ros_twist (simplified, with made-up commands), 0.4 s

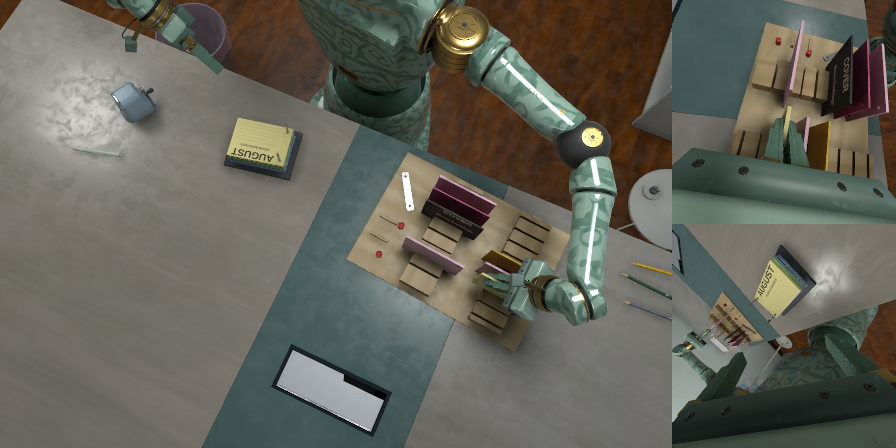R 415 -189 985, -12 62 -77, -28 -77 -57, 110. L 439 569 867, 6 -60 -80, -99 -10 0, 4. Base. Camera 765 429 1991, -20 -17 -96, -59 81 -2

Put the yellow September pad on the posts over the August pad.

right_twist: {linear: {x: 0.000, y: 0.000, z: 0.000}, angular: {x: 0.00, y: 0.00, z: 0.00}}
right_gripper: {position: 0.110}
left_twist: {linear: {x: 0.007, y: -0.059, z: 0.209}, angular: {x: -0.06, y: 0.14, z: 0.01}}
left_gripper: {position: 0.000}
cmd_vel: {linear: {x: 0.000, y: 0.000}, angular: {z: 0.000}}
